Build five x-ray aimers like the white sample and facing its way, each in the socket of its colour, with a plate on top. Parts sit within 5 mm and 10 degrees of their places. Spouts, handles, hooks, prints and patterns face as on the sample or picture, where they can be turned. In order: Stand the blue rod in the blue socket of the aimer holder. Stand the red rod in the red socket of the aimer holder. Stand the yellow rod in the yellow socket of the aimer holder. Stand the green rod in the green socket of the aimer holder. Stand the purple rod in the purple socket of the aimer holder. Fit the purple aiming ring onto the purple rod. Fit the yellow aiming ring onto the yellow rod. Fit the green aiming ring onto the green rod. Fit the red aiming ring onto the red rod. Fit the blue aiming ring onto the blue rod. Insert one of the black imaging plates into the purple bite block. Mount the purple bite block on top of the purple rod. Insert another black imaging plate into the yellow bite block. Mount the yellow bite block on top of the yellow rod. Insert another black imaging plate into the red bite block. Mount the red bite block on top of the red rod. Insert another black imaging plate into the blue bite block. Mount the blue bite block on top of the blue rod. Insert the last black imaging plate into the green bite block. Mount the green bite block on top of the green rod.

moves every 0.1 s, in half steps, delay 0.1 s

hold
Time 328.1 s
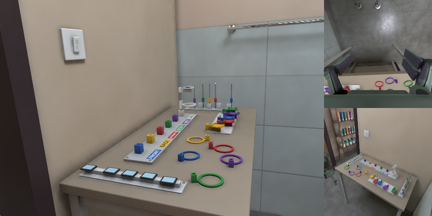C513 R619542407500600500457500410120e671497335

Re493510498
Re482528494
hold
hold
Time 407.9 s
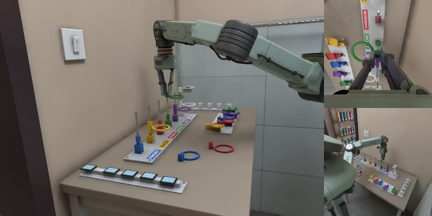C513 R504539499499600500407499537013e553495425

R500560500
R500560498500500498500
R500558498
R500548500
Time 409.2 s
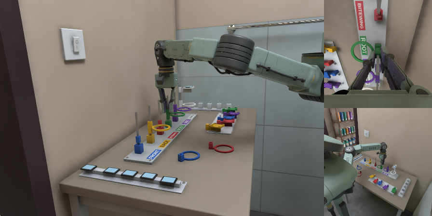C513 R504556500500600500407500537013e550502422

R500502500
R500502500500500500500
hold
R500498500
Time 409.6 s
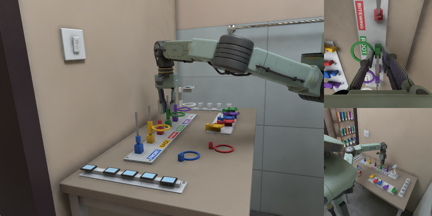C513 R504556499500600500407500537030e550502422

hold
R500496500
R500486500
R500470500
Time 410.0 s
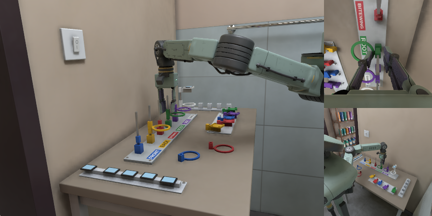C513 R504555499500600500407500537030e550502422

R500452500
R500436500
R500428500
R503432495
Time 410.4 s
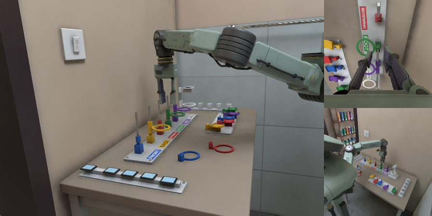C513 R504544499500600500407500537030e552498423

R515448471
R531464445500498500500
R544490423500496500500
R550512413500494500500
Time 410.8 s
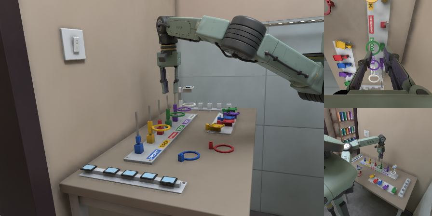C513 R510534489499600500407499536030e558491414

R553528408500494498500
R551536410500494498500e549520409
R548544415500494498500
R548550415500494498500
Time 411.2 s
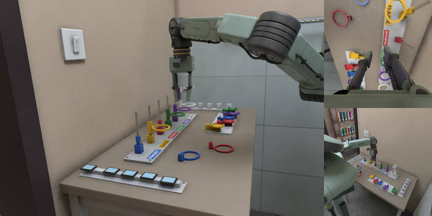C513 R521541470499600500405499531030e569495394

R549554417500494498500
R547558418500494498500
R544558423500494498500
R541554427500494498500
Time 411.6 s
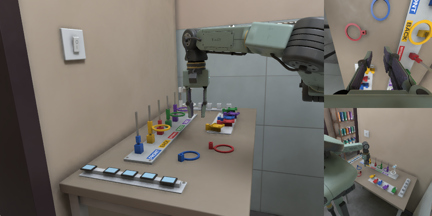C513 R531554452500600500404500527030e583501378

R536550437
R527542454500498500500e541532467
R517530471
R509520485
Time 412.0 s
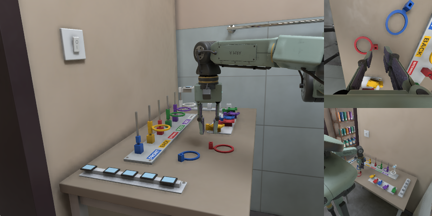C513 R537563441500600500403499525030e593507370

R503514495
R502510500
R500504502
hold
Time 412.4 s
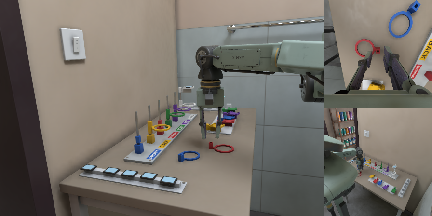C513 R538565441500600500403500525030e594508370

hold
hold
R500510500
R500520500
R500528500
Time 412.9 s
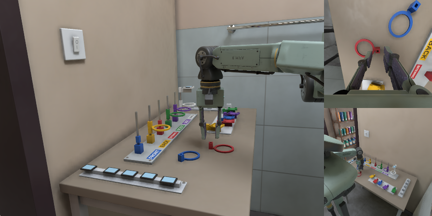C513 R538566441500600500403500525030e593509370

R500530500
R500524500
R500514500500500500470
R500508500
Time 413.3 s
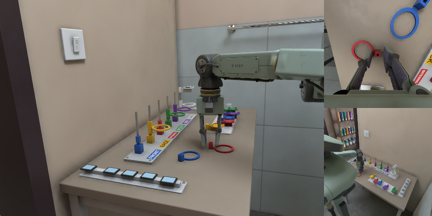C513 R538572441500600500403500525030e593511369

R500504500
hold
hold
hold
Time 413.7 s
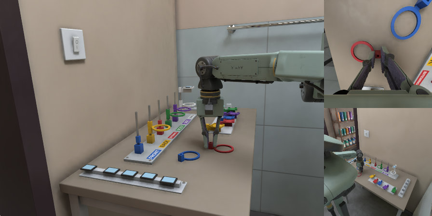C513 R538573441500600500403500525014e593511369

R500488500
R499474502
R490456509
R478446520
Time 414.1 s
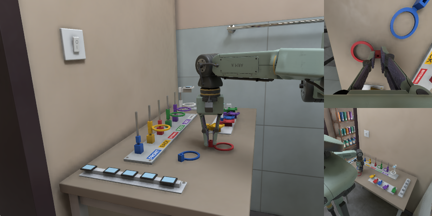C513 R538569441500600500403500525013e592508370

R462442537500504498500
R445440551500506500500
R438444557500506500500
R436446558500506500500e436478558
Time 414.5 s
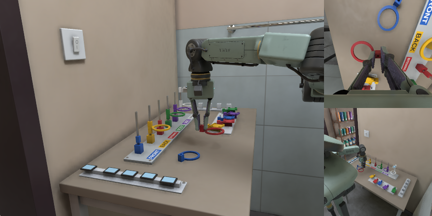C513 R528556450501600500404501528013e581502380

R437446560500506502500e436482564
R435448560500506502500
R436448558500506502500
R436448558499506502500
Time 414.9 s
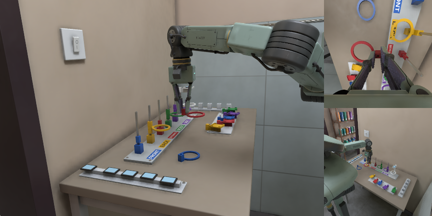C513 R514544463501600500405501532013e567497395

R438450557499506502500
R442454554500506502500
R452464545500504502500
R461474535
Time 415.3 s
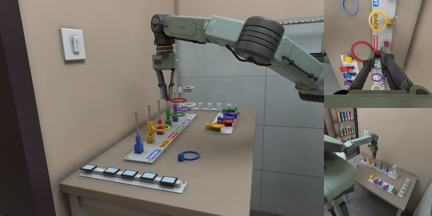C513 R501534475501600500407501536013e559494411

R472486522500502502500
R484500510
R493508506
R497508505
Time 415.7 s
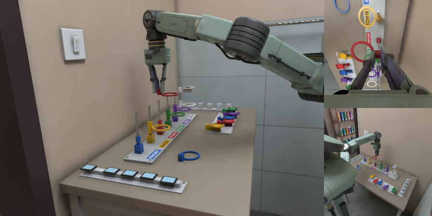C513 R496531479500600500407500537013e556494416

hold
hold
hold
hold
R499506494
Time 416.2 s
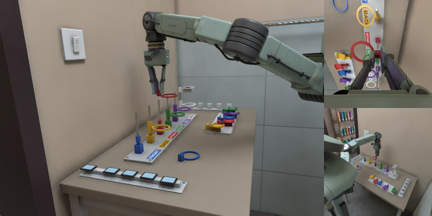C513 R496532480500600500407500537013e556494416

R497514488500498500500
R498516490
R499514496
R500514498
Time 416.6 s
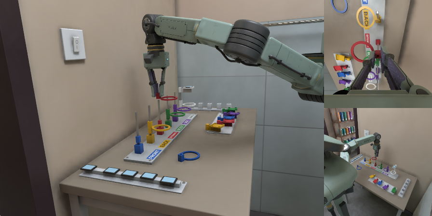C513 R496535478500600500407500536013e556495414

R500518498
R500530500
R500542500
R500554500
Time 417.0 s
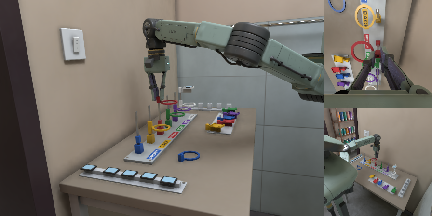C513 R496540478500600500407499536013e556497413

R500558500
R500558500
R500554500
R500548500
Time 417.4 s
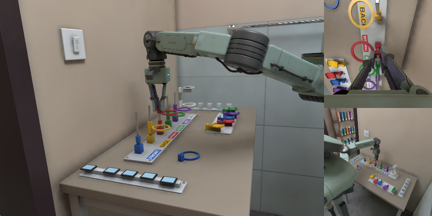C513 R496551478500600500407500536013e555502411

R500538500
R500528500
R500522498
R500516498
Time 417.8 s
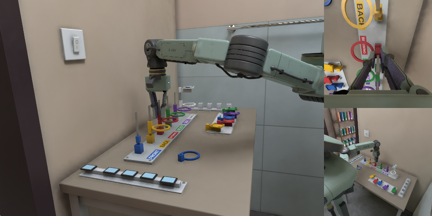C513 R496556478499600500407499536013e555504410

hold
R500514500
hold
R500512500
R500508500
R500504500500500498517
R500502500
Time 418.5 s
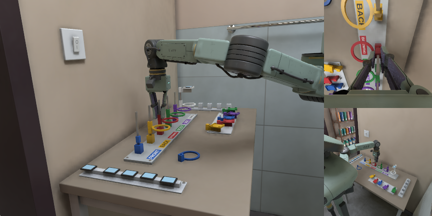C513 R496556478500600500407500536015e555504410

hold
hold
hold
hold
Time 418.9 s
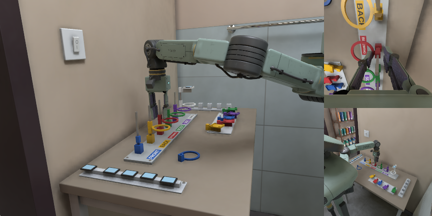C513 R496556478500600500407500536030e555504410

R500498498
R500484498
R500466500e500492506
R500448502
R500434500
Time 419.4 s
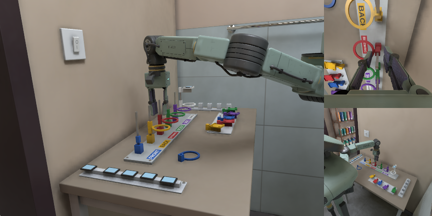C513 R496550478500600500407500536030e555502411

R500426500
R503430495
R511450462500506500500
R520472425500512500500
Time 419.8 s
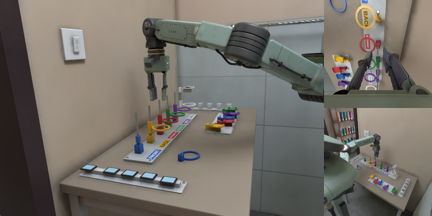C513 R497535475500600500407500538030e558495411

R526502400500516500500
R528524398500518498500
R528542398500520498500
R525550405500520500500
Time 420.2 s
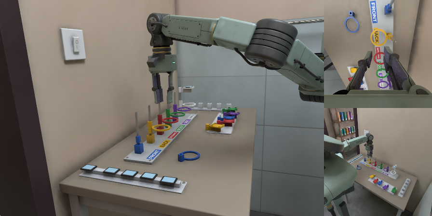C513 R502539453500600500413500550030e568498394

R525558405500520500500
R525560411500520498500
R523562414498520499500e545546443
R524564415498520499500
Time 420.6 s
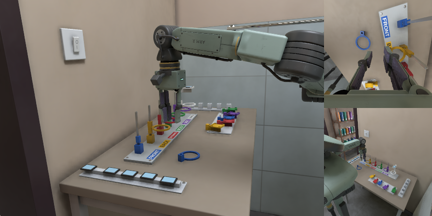C513 R508552433500600500422500562030e578507379

R519556429500516500500
R515548447500510500500
R510534466500506500500
R506522484
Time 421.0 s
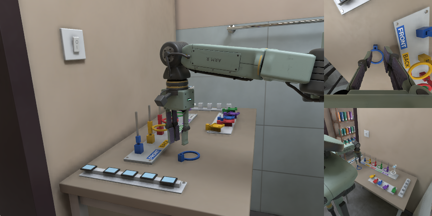C513 R511563421500600501428499569030e586514372

R502514493
R502510500
hold
hold
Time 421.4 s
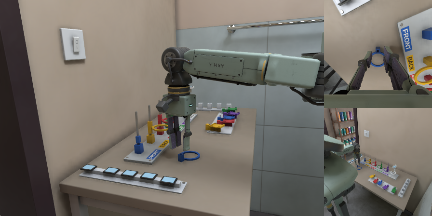C513 R512565421500600500428500569030e587516371

hold
R500508500
R500518500
R500528500
R500532500
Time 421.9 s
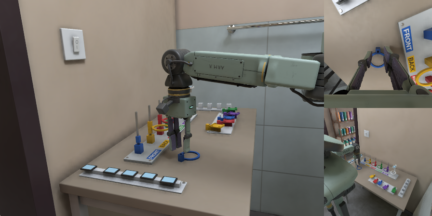C513 R512567421500600500428500569030e587517371

R500526500
R500516500500500500470
R500508498
R500504498
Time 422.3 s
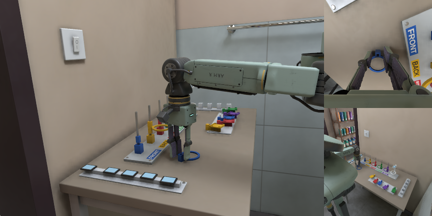C513 R512572421500600500428500569029e587519371

hold
hold
hold
R500484500
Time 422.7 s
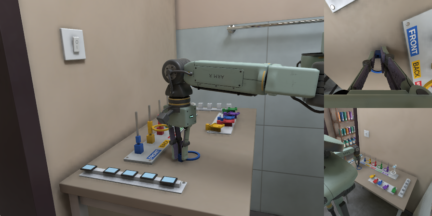C513 R512573420500600500428500569014e587519371

R497464503500502500500
R485442508500514500500
R470426514500530500500
R455420520500550500500
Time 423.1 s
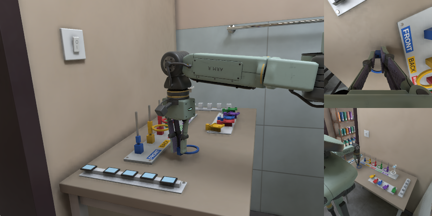C513 R509563421500600500433500574013e584514374

R446418524500566500500e450456548
R442424525498572500500e452452554
R440424526498576500500e449456560
R437426529500576500500e447470565
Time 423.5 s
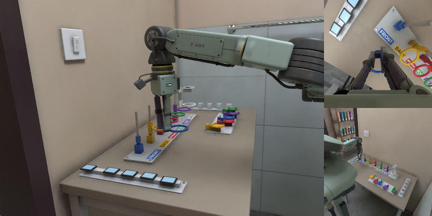C513 R498546426501600500476500597013e573504385

R437432527500574502500
R440446526499564502500
R446462524499550502500
R459482517498532500500
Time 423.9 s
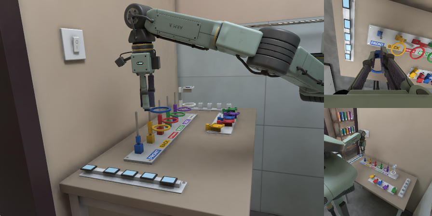C513 R485532432501600500526499596013e562500400

R474500511498516500500
R490508502
R500508498
hold
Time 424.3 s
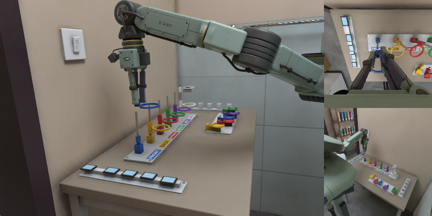C513 R480532434500600499537500593013e559501404

R500502500
hold
hold
R494508501
R491514504502502500500
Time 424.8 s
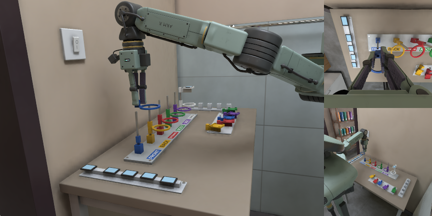C513 R480532434500600499537500593013e559501404

R491516504
R494514501
R498514500
R500518500
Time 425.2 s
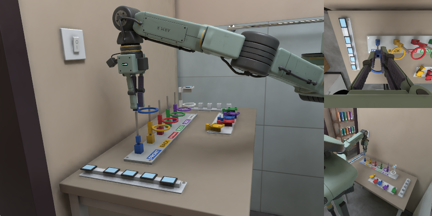C513 R478536435501600500538500593013e558503404

R502530500
R500544500
R500556500500500500500
R500560500
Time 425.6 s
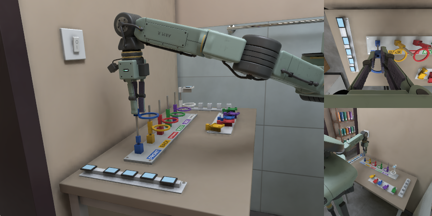C513 R479542435500600500538500593013e559506401

R500560500
R500558498
R500548498
R500538500
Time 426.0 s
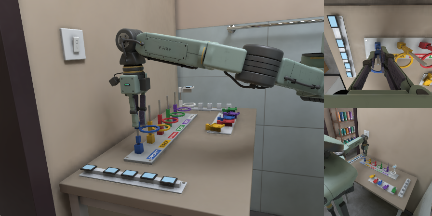C513 R479552435500600500538500593013e559511398

R500530500
R500526500
hold
hold
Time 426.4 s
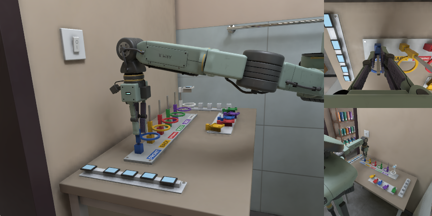C513 R479556435500600500538500593013e559513398

R500508500
R500504500500500498517
R500502500
hold
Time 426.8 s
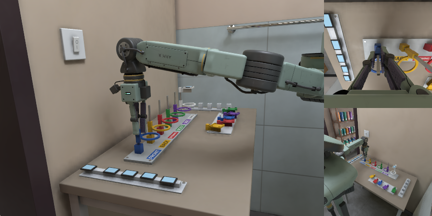C513 R479556435500600500538500593018e559512398

hold
hold
hold
R500498500
R500486500
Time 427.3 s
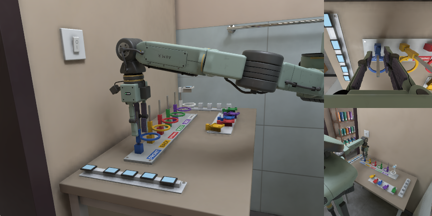C513 R479556435500600500538500593030e559512398

R500470500
R500452500
R498438500
R500430500
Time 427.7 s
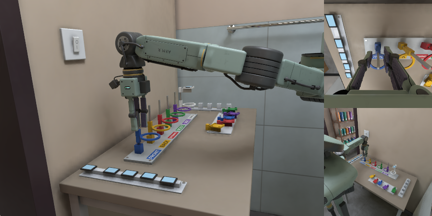C513 R479549435500600500538500593030e559508400

R504434499500500500513
R520458491
R543484481500498500500
R566512467
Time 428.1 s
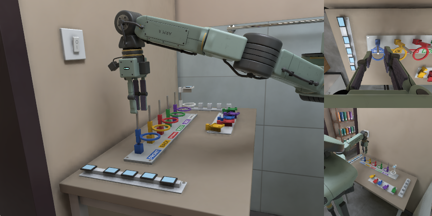C513 R481537434500600500538500593039e562503398

R580532457
R583542452
R582544450500498500500e580506426
R581546444e586500433
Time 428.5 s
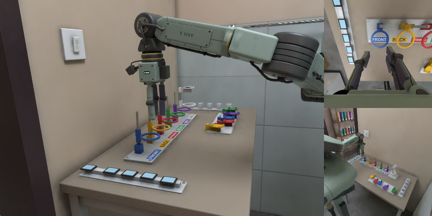C513 R498544424499600500537501593043e578505381

R578546441501498498500
R573546438501498498500
R565542438501498498500
R554534445
